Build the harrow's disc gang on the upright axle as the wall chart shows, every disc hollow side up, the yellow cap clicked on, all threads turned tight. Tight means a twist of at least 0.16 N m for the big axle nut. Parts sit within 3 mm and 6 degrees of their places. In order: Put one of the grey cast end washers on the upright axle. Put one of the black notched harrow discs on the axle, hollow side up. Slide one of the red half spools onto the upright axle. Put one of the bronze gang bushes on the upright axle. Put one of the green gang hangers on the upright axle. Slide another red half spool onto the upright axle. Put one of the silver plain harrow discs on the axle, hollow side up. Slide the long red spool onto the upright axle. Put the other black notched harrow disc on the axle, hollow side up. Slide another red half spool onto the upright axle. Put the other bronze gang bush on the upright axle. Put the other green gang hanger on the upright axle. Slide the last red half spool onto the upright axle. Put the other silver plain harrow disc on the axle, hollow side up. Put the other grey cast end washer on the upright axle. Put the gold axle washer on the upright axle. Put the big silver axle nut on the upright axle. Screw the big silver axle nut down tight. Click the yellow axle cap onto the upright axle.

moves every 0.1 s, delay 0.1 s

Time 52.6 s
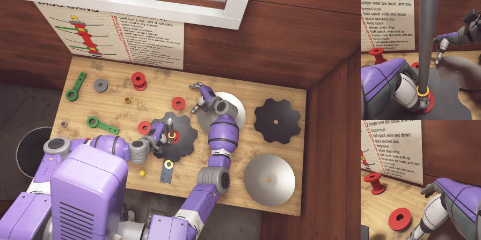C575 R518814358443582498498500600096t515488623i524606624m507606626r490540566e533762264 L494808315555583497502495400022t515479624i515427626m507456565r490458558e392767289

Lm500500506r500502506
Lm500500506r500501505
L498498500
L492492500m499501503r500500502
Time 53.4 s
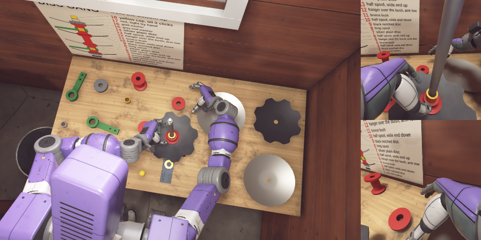C575 R518814358443582498498500600096t515488623i524606624m507606626r490540566e533762264 L483799315555583498503495400040t515491624i515415626m506457574r490460566e381762290

L452491503499492500500e459492490
L450501502499487500500e462497485
L453508501499484500500e469501482
L454511502499482500500e472502481
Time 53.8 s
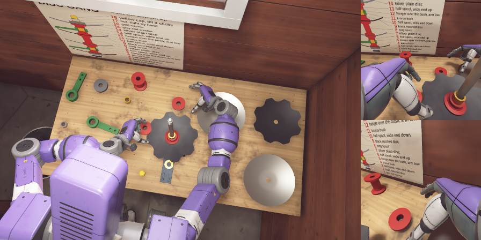C575 R518814358443582498498500600096t515488623i524606624m507606626r490540566e533762264 L462799316555583507520494402045t515494624i515412625m507457574r490460566e365760284

L455511502499481500500e475502481
L455512502499481500500e477501481
L456512502500481500500e478499482
L457511502500481500500e480498483
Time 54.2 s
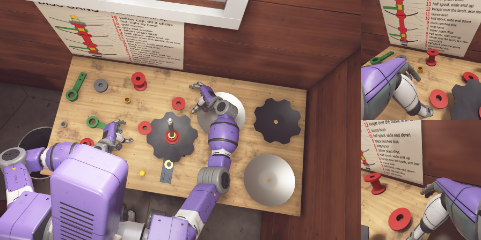C575 R518814358443582498498500600096t515488623i524606624m507606626r490540566e533762264 L444803318552583519544493410045t515494624i515412625m507457574r490460566e357760278

L456511502500481499500e480496483
L456511502500482499500
L456512501499482500500
L457511501499482500500
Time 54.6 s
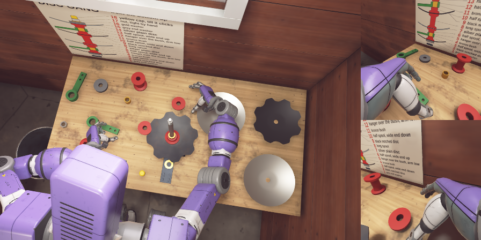C575 R518814358443582498498500600096t515488623i524606624m507606626r490540566e533762264 L425807319546582533567492426045t515494624i515412625m507457574r490460566e348758270

L456512502499481500500e486493487
L457512502500481500500e488492490
L458511502500482500500e489492490
L463509502500484499500e490493491
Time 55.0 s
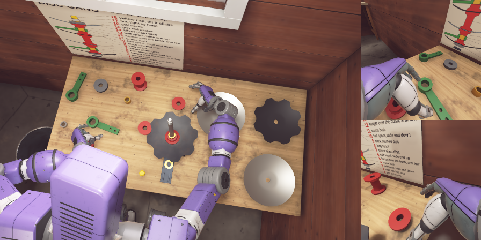C575 R518814358443582498498500600096t515488623i524606624m507606626r490540566e533762264 L403813320535582545586491451045t515494624i515412625m507457574r490460566e340754263

L471507502500487499500e493494494
L479506501500491500500
L487503501500494501500
L494502500
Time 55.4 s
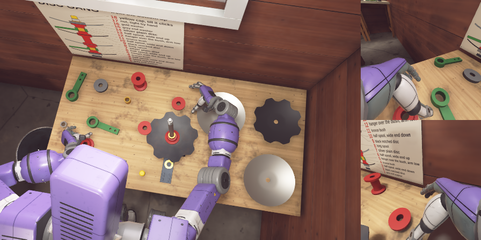C575 R518814358443582498498500600096t515488623i524606624m507606626r490540566e533762264 L393815321529582550592490463045t515494624i515412625m507457574r490460566e338753261

hold
hold
L504504506
L508509514
